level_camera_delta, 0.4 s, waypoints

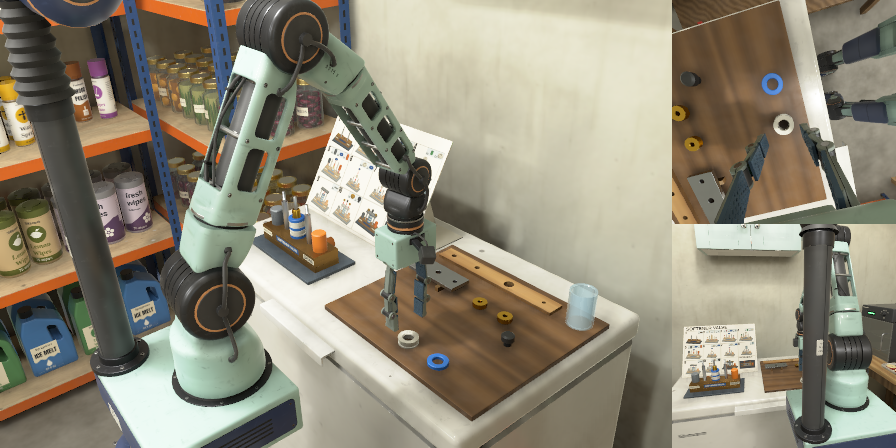R 85 705 974, -1 100 0, -81 -1 -59, 57. Base. Camera 784, -3 46 89, 100 7 0

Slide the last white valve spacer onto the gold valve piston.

R504508494499500499500 B500500500
